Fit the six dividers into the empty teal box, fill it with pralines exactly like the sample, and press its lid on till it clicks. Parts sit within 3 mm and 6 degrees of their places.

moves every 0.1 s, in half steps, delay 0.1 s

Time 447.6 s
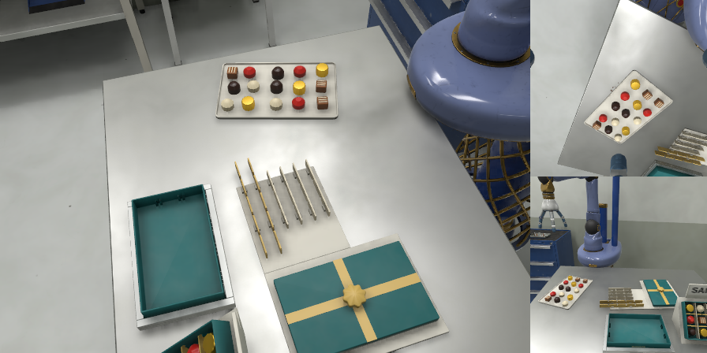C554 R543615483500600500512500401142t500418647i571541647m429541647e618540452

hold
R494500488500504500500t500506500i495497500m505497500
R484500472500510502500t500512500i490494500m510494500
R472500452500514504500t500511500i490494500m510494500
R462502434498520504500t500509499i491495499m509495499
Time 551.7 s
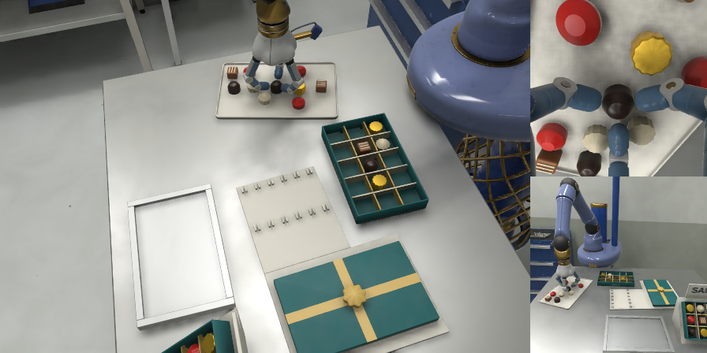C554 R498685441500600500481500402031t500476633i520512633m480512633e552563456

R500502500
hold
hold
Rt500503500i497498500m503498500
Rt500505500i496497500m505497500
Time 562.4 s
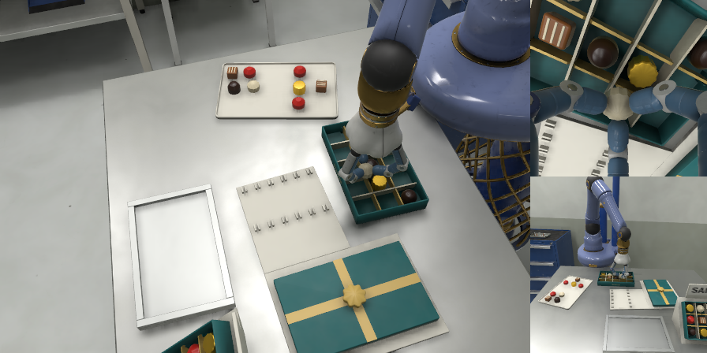C554 R540677375499600500518501402021t500481632i516509632m485508632e567556425

R534506458500492498500
R522512474498496500500
R510510490498498500500
R502502498
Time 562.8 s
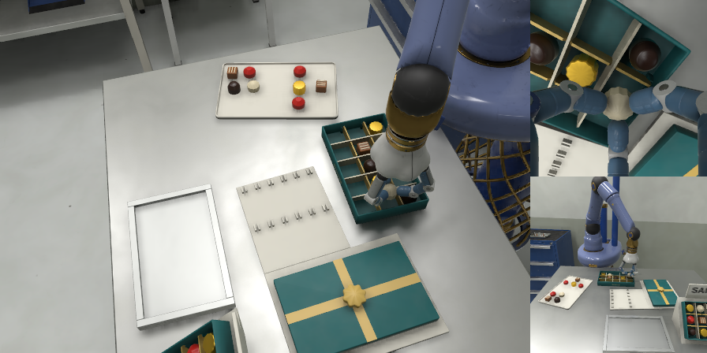C554 R547679365500600500523500403021t500481632i516509632m485508632e568557419

hold
hold
R498512498t500506497i492495495m508495495
R496524498t500502499i497498499m503498499
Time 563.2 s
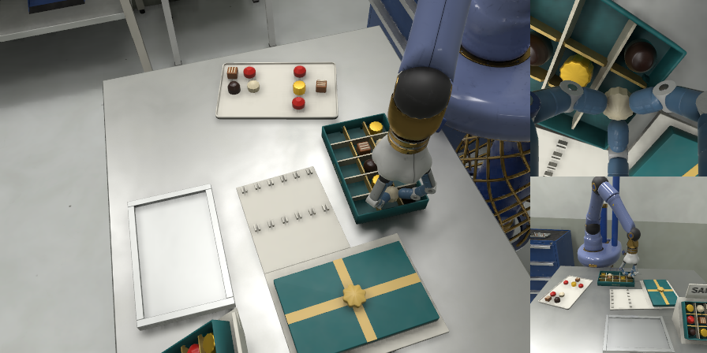C554 R548679365500600500523500403021t500481632i516509632m485508632e568558419

R496520498t500499500i501500500m499500500
Rt500498500i501501500m499501500
Rt500498500i502501500m498501500
Rt500496500i504502500m496503500
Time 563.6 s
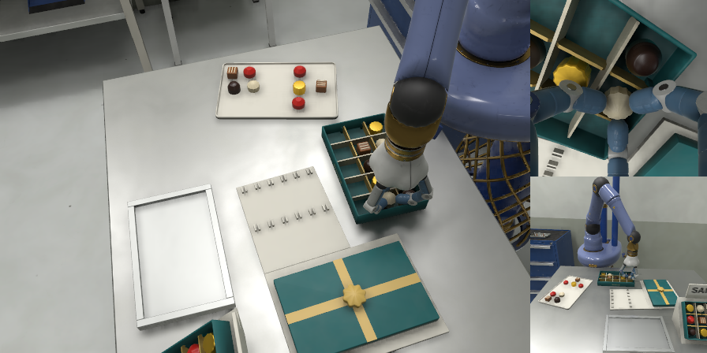C554 R547683365500600500523500403022t500480632i517509632m484508632e566560417

R500492500t500497500i503502500m496503500
R500484502
R494482512500504500500i501501500
R488484526500512500500
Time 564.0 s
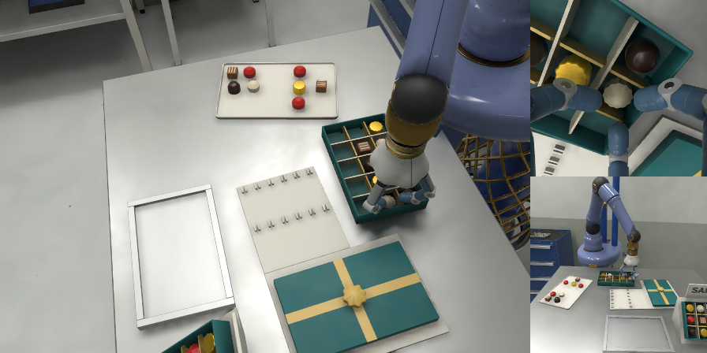C554 R547681365500600500523500403030t500476632i520511633m480511632e567559418

R476488548500518500500
R468492568500524500500
R460496586500526500500
R454500594500526500500
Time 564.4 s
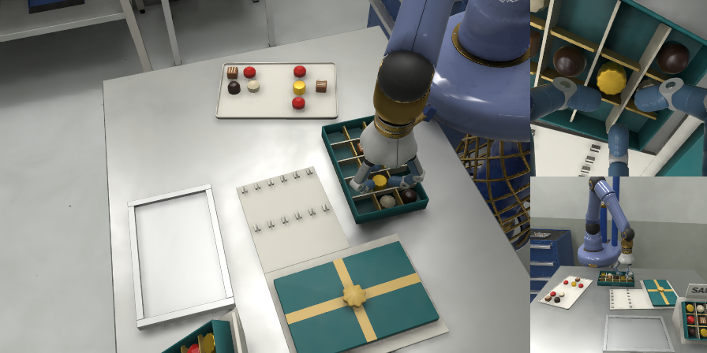C554 R542678374500600500511500401031t500476632i520511633m480512632e568555424

R451500600502526500500
R451500600502524500500
R451500600502526500500
R453500600500526500500
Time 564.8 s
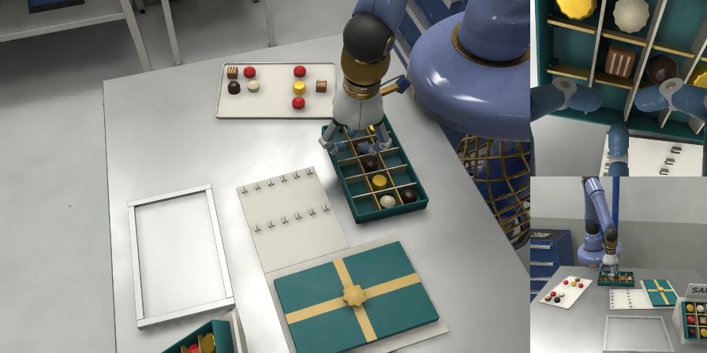C554 R532678395500600500492500400031t500476632i520511633m480512632e568553434

R454498598500526500500
R452498598502526500500
R452500598502526500500
R452500598502526500500
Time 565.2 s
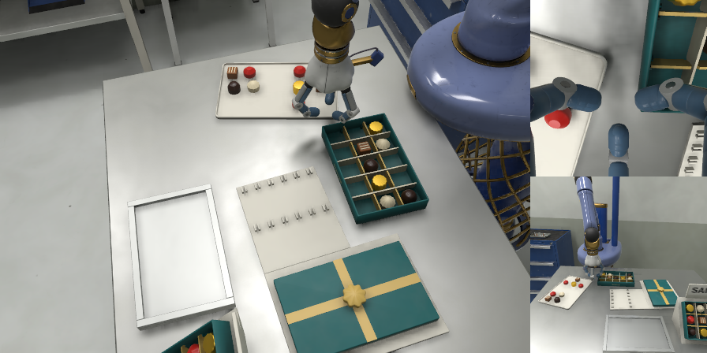C554 R522678417500600500472500404031t500476632i520511633m480512632e566552443

R460500586500524500500
R466500572500524500500
R476500552502520500500
R484500530502514502500
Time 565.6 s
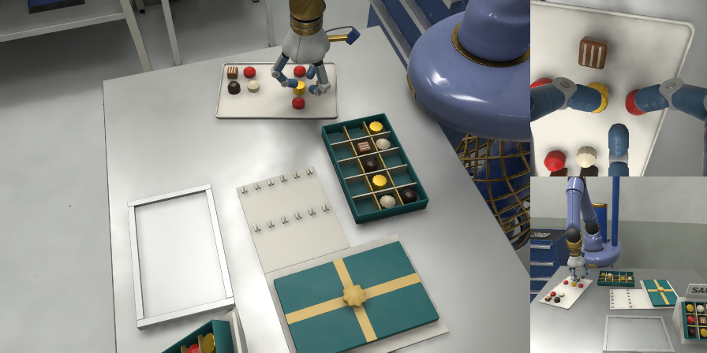C554 R512678436500600499455500411031t500476632i520511633m480512632e563554451

R494502514502508502500
R498500504
R500500500500500500500
hold
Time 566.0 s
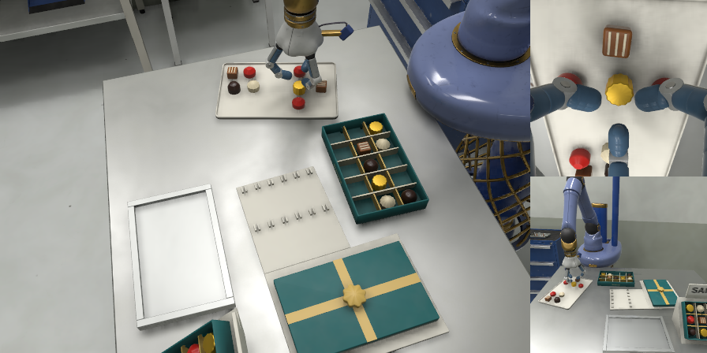C554 R510679440500600500449500414031t500476632i520511633m480512632e563554452

hold
R500516498
R498532498
R498530500
R500518500
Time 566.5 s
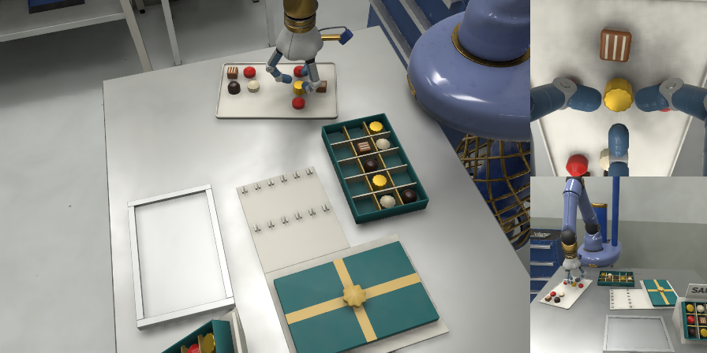C554 R510682440500600500449500414031t500476632i520511633m480512632e560556452

R502508500
hold
hold
hold
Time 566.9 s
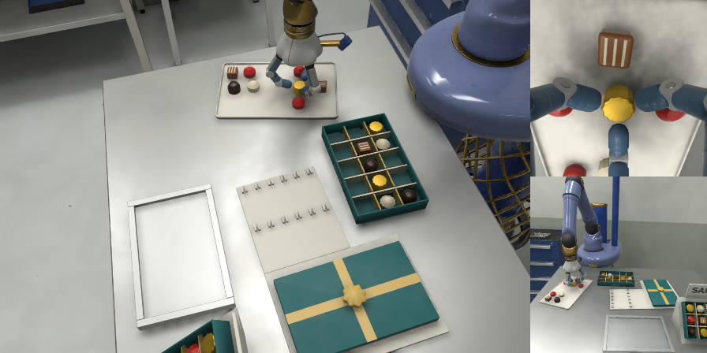C554 R510685440500600500449500414031t500476632i520511633m480512632e559557452

R500500500t500506500i496498500m504498500
hold
Rt500505500i496498500m504498500
Rt500503500i496498500m504497500
Rt500499499i498499499m502499499
Rt500502498i495497497m504497497
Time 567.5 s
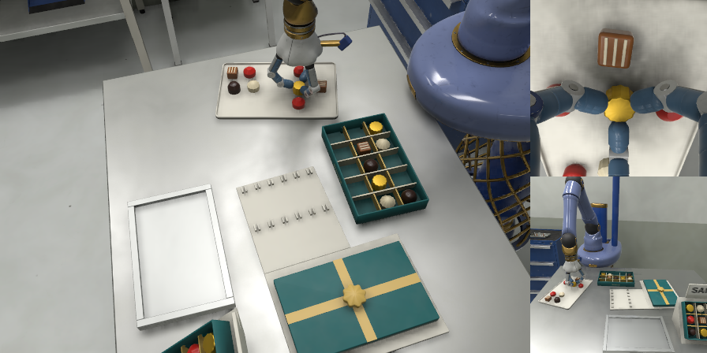C554 R510685440500600500449500414022t500482633i517509633m484510633e559557452

R500494500
R500482500t500503499m504498498
R502472496500504500500t500504499i496498498m505498498
R506466488500512500500t500504498i495497497m505497497
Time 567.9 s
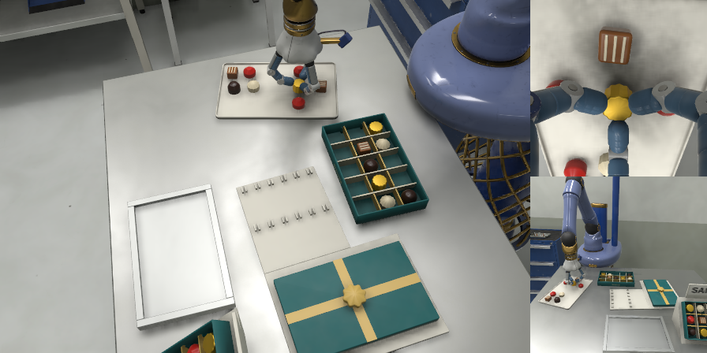C554 R510682440500600500448500414020t500481632i516509632m484509632e560556452

R514470470500520500500t500505497i494496496m506496496
R522478450500528498500
R526488434500534500500t500506496i493495495m507495495
R530496422500534500500
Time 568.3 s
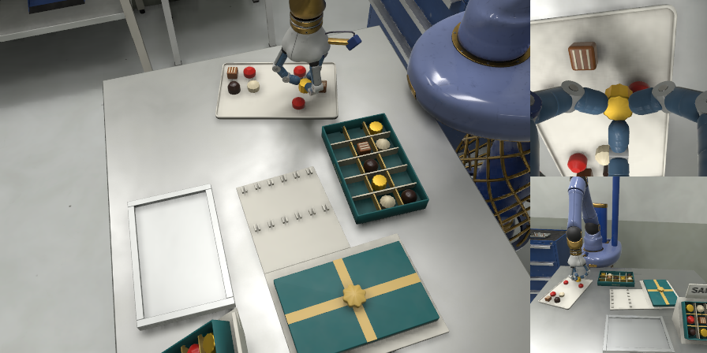C554 R514676431500600500434500425020t500482633i516509632m484509632e565553448

R534498416498534500500t500507496i491494495m509494495
R536500414498534500500
R536500414498534500500t500508495i490494493m510493493
R536500414500536500500i489493492m511493492
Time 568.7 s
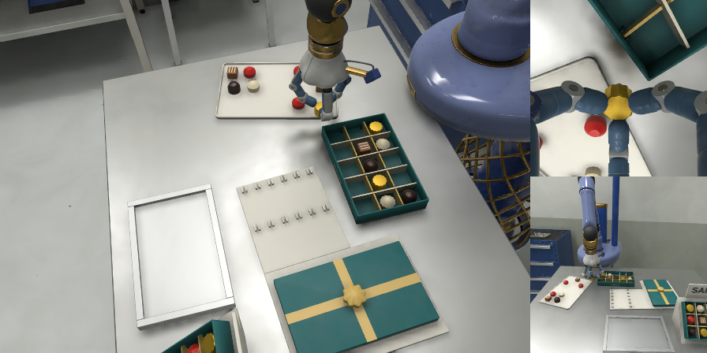C554 R521676413500600500417500444020t500482633i516509633m485509633e568551439

R534500420500534498500
R530500430498534498500
R522504448498532500500
R516510466498524500500
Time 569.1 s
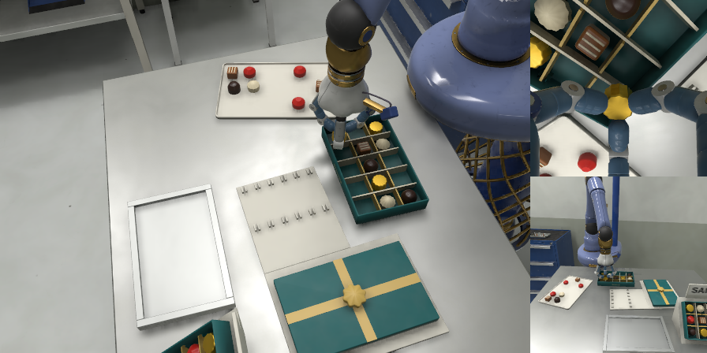C554 R528676397500600500405500468020t500482633i516509633m485509633e571552430

R508510480500514500500
R502504492500506500500
hold
hold
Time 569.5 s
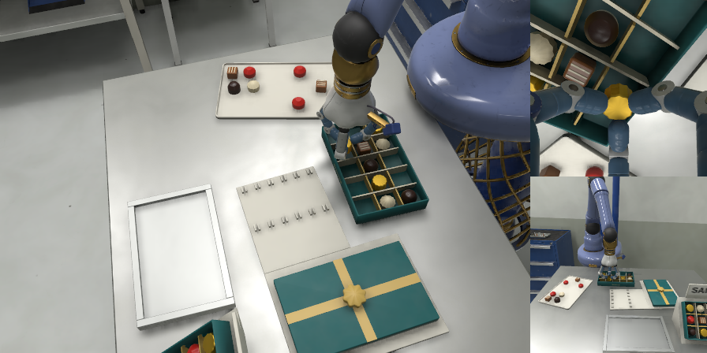C554 R530678393500600500403500477020t500482633i516509633m485509633e571553426

R498516502t500507496i492495494m508494494
R498532502t500502498i497498498m503498498
R498526500t500499500i501500500m499500500
R500510500t500498500i501501500m499501500
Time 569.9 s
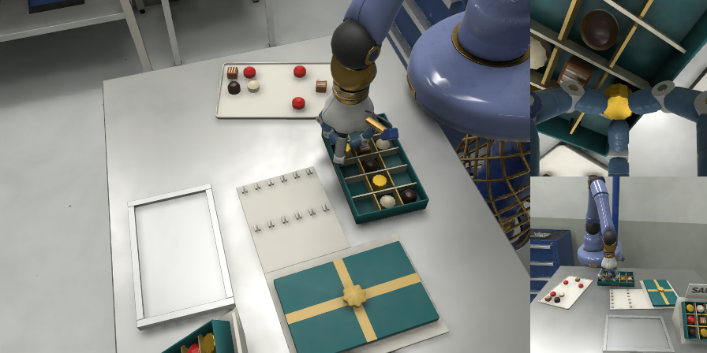C554 R529682394500600500403500477020t500481633i516508633m485509633e569555425

Rt500498500i502501500m498501500
R500498500t500495500i505503500m495503500
R500490500t500497500
R500482502500498500500t500498500i503502500
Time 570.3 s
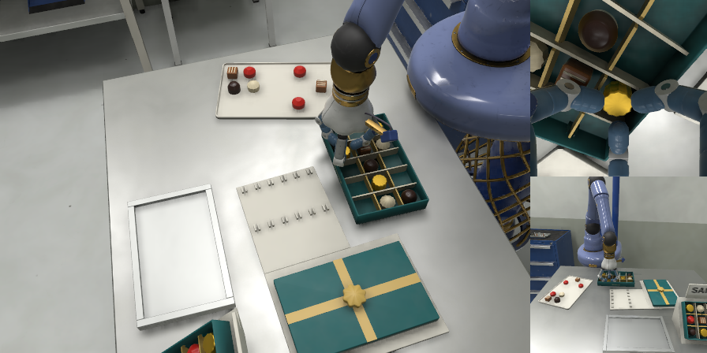C554 R529683393500600500403500477027t500478633i519510633m481511633e569555424

R498480514500492500500i501501500
R496484528500484500500
R492490552500476500500
R490494574500468500500
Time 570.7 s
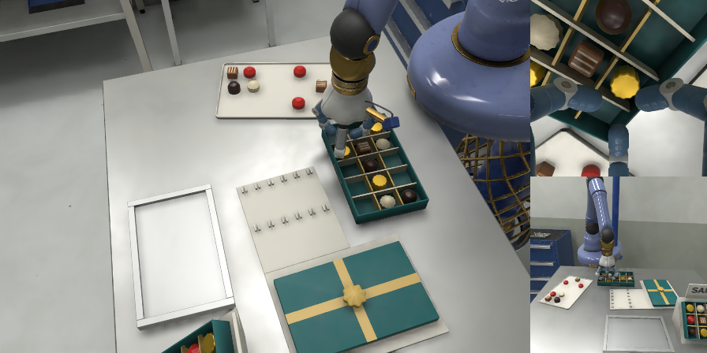C554 R529679398500600500405500468031t500476633i520512633m479512633e570553427

R486496592500464500500
R483498604500462500500
R483498608500462500500
R483500606502464500500
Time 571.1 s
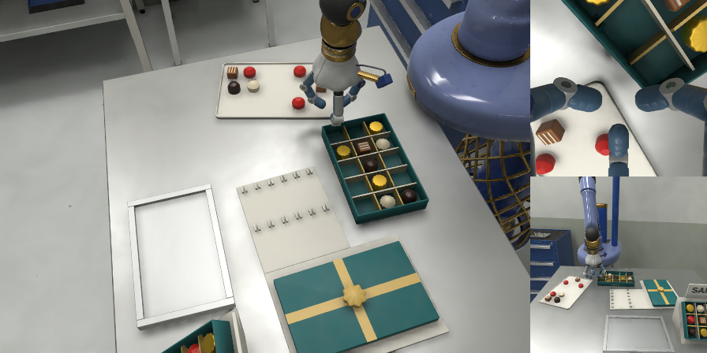C554 R526678418500600499417499444031t500476633i520512633m479512633e570550438

R486500594502464500500
R490500578502466500500
R492500556502472500500
R494502534502480500500
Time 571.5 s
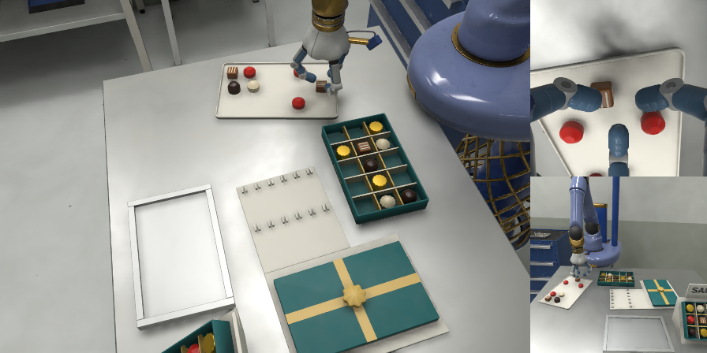C554 R523678437500600499434499424031t500476633i520512633m479512633e570550449

R498502516502488500500
hold
R500500500
hold
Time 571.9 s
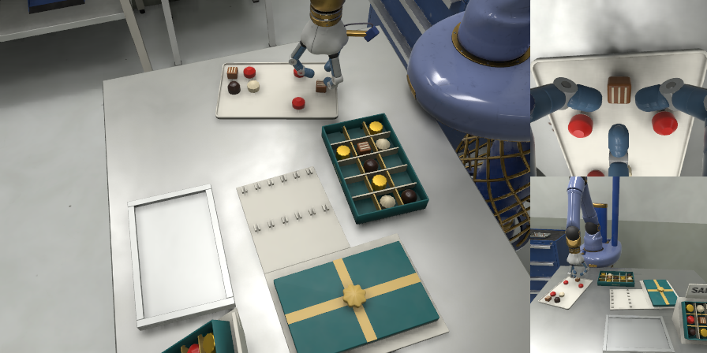C554 R522679440500600500441500420031t500476633i520512633m479512633e570550451

R500502500
R502516500
R502528498
R500528498500502500500
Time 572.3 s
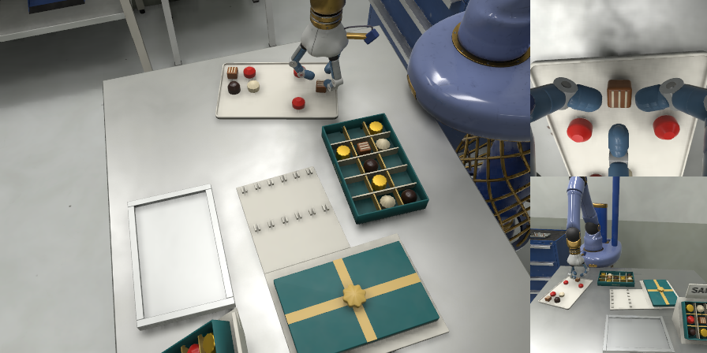C554 R522681440500600500440500420031t500476633i520512633m479512633e569551451

R500518500
R500508500
R500502500
hold
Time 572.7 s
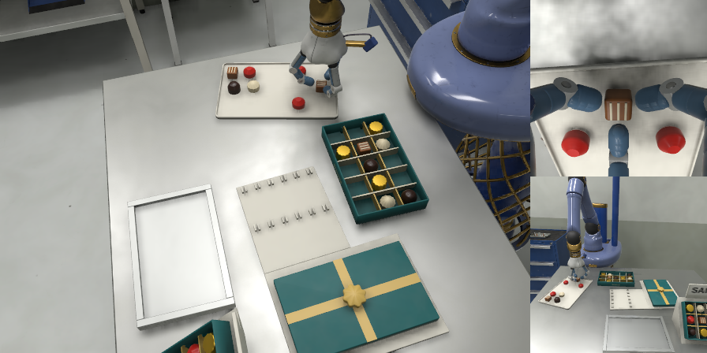C554 R522684440500600500440500420031t500476633i520512633m479512633e565553451

hold
Rt500505500i495498500m504497500
hold
Rt500505500i495497500m505498500
Rt500499500i500499500m505498500
Rt500500499i498498498m502499499
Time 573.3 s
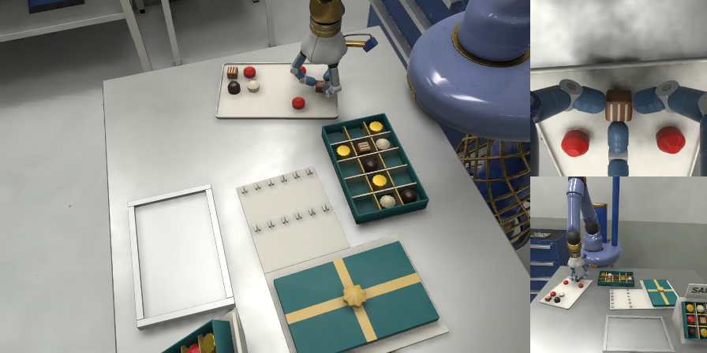C554 R522684440500600500440500420024t500480633i517511633m483510633e565553451

Rt500504497i493495495m506496496
Rt500506496i491495494m507496494
Rt500507496i490494494
R500494500i491494494m506497496
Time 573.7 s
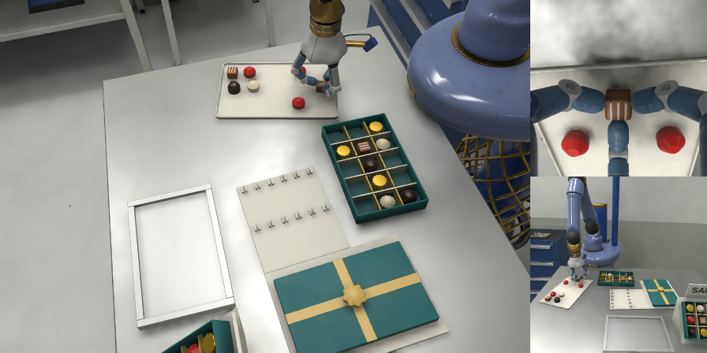C554 R522684440500600500440500420023t500480633i517510633m485509632e565553451

R500482500
R504468494500498498500
R508462486500496498500
R516466468500492498500
